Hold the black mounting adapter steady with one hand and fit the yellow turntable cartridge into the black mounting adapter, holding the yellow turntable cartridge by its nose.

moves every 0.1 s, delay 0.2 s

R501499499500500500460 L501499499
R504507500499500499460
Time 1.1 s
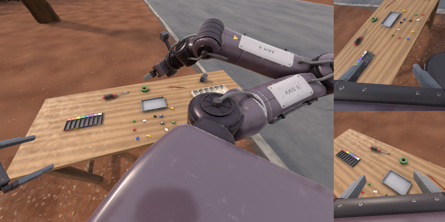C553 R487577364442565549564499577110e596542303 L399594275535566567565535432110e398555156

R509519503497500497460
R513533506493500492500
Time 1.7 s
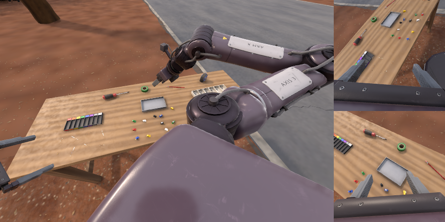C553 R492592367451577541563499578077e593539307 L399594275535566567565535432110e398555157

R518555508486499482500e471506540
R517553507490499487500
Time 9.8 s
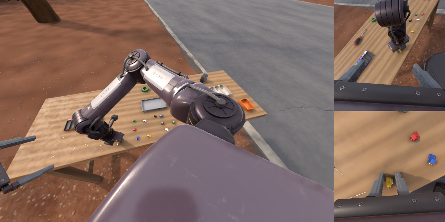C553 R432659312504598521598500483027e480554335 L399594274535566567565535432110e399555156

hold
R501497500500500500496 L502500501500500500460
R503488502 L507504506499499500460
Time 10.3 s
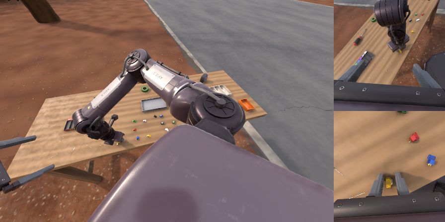C553 R432658313504598521598500483027e481553336 L400594275535566567565534432110e399555156

R518471517499512504500e523474514 L521523523489492498460
R523475522498519506500e532476517 L522527524487490498460
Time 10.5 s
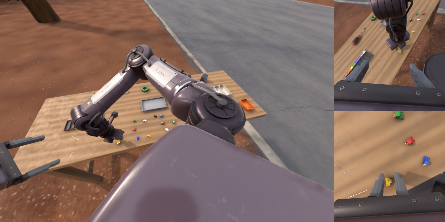C553 R434653314503598521598501481023e483551338 L403597279534568565567532433086e398555159

R525481523497526508500e540490519 L520528522485488499460
R526487522497529509500 L517526520486488499500
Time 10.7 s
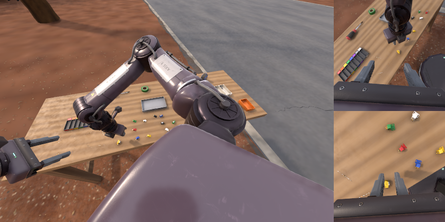C553 R437648317502598520596504473023e488545341 L406601282532572562570526434068e397556165

R525491522497529509500 L516525517487488499500
R524494521496529509500 L514525515488488500500
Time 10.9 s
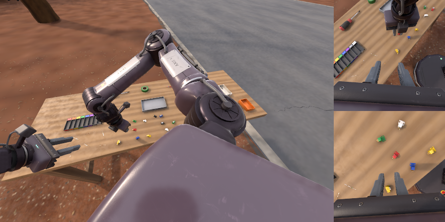C553 R442643322499598518589509455023e498542345 L410608287527578556576518438039e396557174

R523495521495529509500 L514524514488489500500
R523497521495529508500 L514524514489489500500
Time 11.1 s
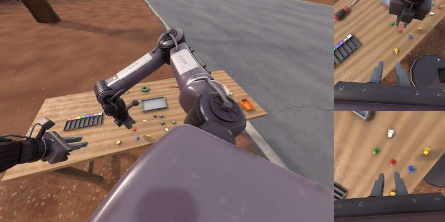C553 R448641328495599515572514432023e509543348 L415615292522584549583510445028e395557182

R524499521495529507500 L513525514489488501500
R524501521494529507500 L513526513489488502500
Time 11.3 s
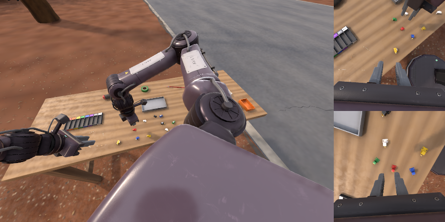C553 R453640333491599513553516417023e520545351 L417620296518589542588505452028e396558191

R525503522493529507500 L513525514490489502500
R527505524493529507500 L514528514491489502500
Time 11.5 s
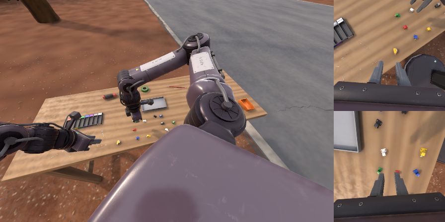C553 R459640338488599511532514406023e530546351 L420626299514592536592502460028e398559199

R528507525493528507500 L515530515492489502500
R528510525494524505500 L515530516493490502500
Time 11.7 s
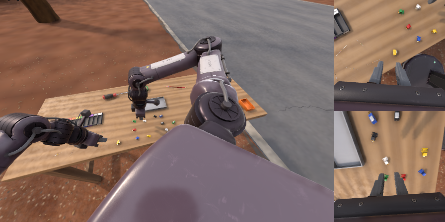C553 R463641342486599509516511402023e541548349 L422631302511594531594500466028e401560208

R527514523495519504500 L514529515494492502500
R521515518497511503500 L511525512
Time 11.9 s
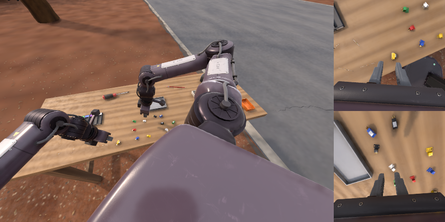C553 R470643349482598507488504401023e551550346 L426640306507597524597499476028e405562216

R515513513499504501500 L509518509
R507506506 L504509504
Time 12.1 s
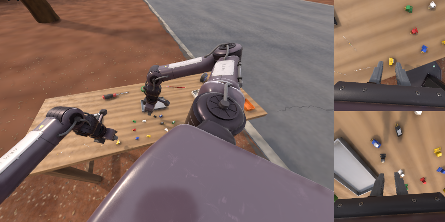C553 R476647354480598505476500403023e557551344 L429646310504598520598500481028e411564223

R502501500
hold
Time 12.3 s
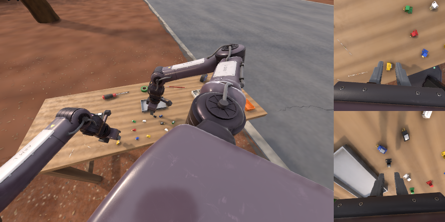C553 R478650356480598505474500403023e560552342 L430650312504598520598500481028e413566226

L501499498
hold
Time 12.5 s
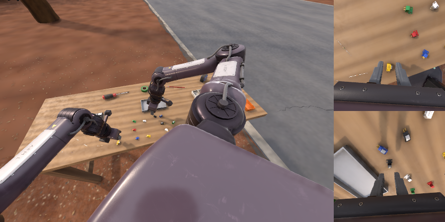C553 R479650357480598505474500403023e560552342 L431650312504598521598500481028e414566226

hold
R500499498 L501499498
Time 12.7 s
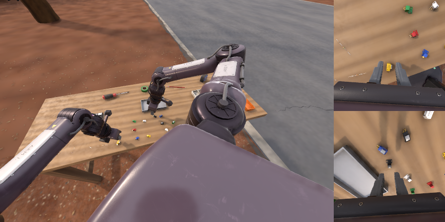C553 R479650357480598505474500403023e560552342 L431650312504598521598500481028e414566226

L501499497
R499498498 L501499497500499500500
hold
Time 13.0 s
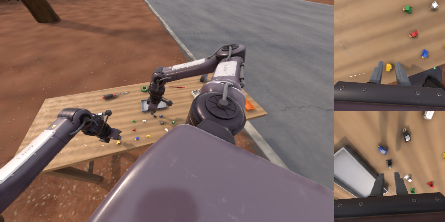C553 R479650357480598505474500403023e560552342 L431650312504598521598500481028e414566226

L501499499500500500500
hold
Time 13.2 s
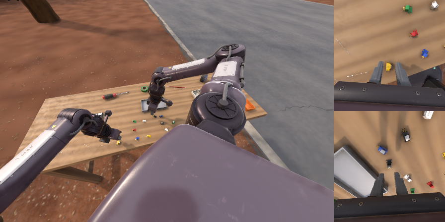C553 R479650356480598505474500403023e560552342 L431650311504598521598500482028e414566226

R501503499 L500503499
R501511499500501500500 L499510499
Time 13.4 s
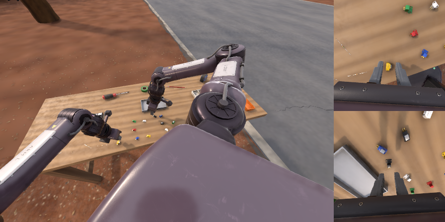C553 R478650356480598505474500403023e560552342 L431650311504598521598500482028e414566226

R500516498500502500500 L500515499
R500517498 L500516499
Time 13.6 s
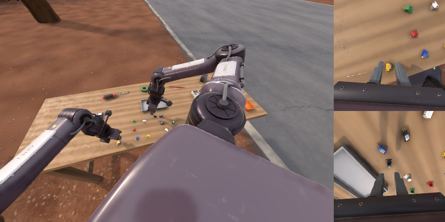C553 R478650357480598505474500403023e560552342 L431650312504598521598500482028e414567226

R501514499 L500514499
R501511499 L500511499
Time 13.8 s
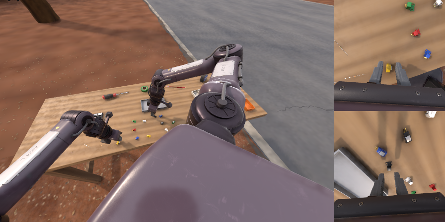C553 R478654356480598505473500404023e558552343 L431654312504598520598500482028e415568227

R500506498 L501506498
R501502498 L500502498
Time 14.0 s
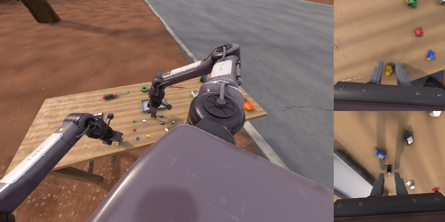C553 R479658356480598506473500404023e557552344 L431658312504598520598500482028e416570227

hold
hold
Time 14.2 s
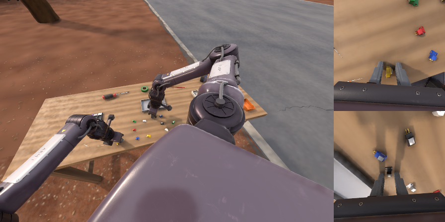C553 R478660356480598506473500404023e556553344 L431659312504598520598500482028e416570227

hold
R500498499
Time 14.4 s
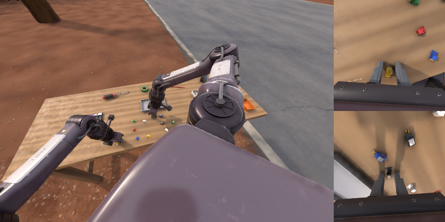C553 R479660356480598506473500404023e556553344 L431659312504598521598500482028e416571227

R499498499500499499477 L501499498500500500472
R499498499
R500498499501499500500
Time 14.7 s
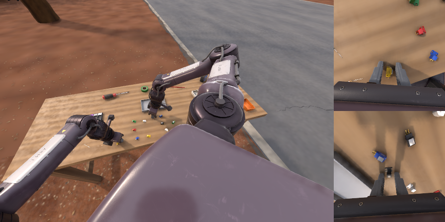C553 R479660356480598506473500404023e556553344 L431659312504598520598500482028e416571227

R501499499 L500499499
hold
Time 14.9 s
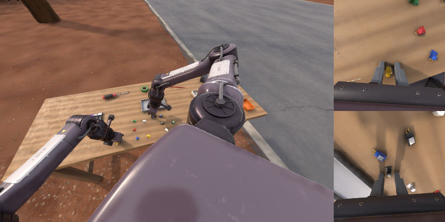C553 R478659356480598505474500404023e556553344 L431659312504598520598500482016e416571227

hold
hold
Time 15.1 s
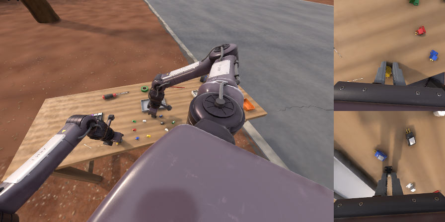C553 R478659356480598506474501403010e556553344 L431659312504598520598500482014e416571227

hold
R499490497 L501487498
R496480494500499500500 L501474498
R491476488501494501500 L501465498501500498500
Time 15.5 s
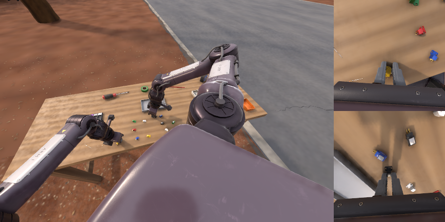C553 R478659356480598506474501403009e556553344 L431659312504598520598500482014e416571227

R486479482503487503500 L503463499503499495500
R482484479505478505500 L503467501504498492500
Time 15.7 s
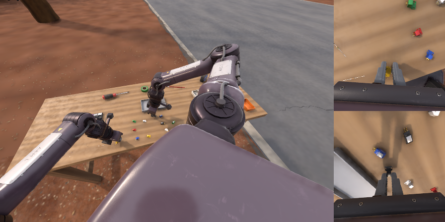C553 R478655355480598506475501403009e557552344 L431654311504598521598500482014e415568226

R482490479506472505500 L503473503505498490500
R483494481508470506500 L502479506506498489500
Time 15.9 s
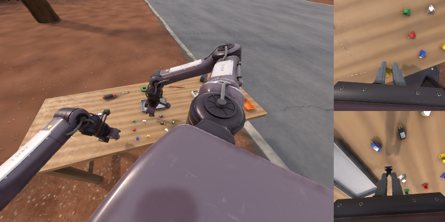C553 R474651352477597506484502401009e558552343 L431646312507597523598497482014e412565224

R483496481509469507500 L502484507506498488500
R484497481509470507500 L502487507506498488500
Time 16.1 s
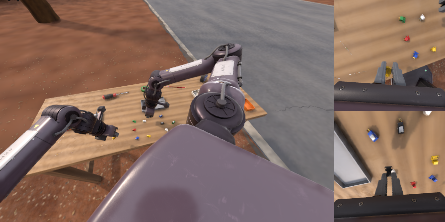C553 R471649349474596505500505400009e558552344 L432641312512596525598492484014e410564222

R484498482510470507500 L502489507506498488500
R484499482512470507500 L503491508506498488500
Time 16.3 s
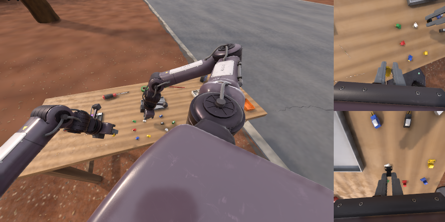C553 R466648344467594504528514405009e558552343 L432636315522593531597482485014e409565220

R485499483513471507500 L502493509505498488500
R485499483513471508500 L502495510505498488500
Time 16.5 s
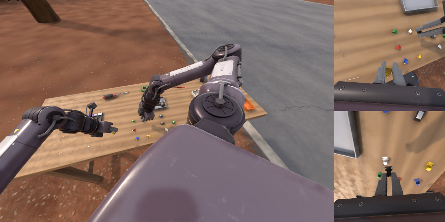C553 R463647340461592503548523415009e558552344 L433634317530589535595474485014e408567218

R484500483514471508500 L502497511505498488500
R484501483515472508500 L502498512505498488500
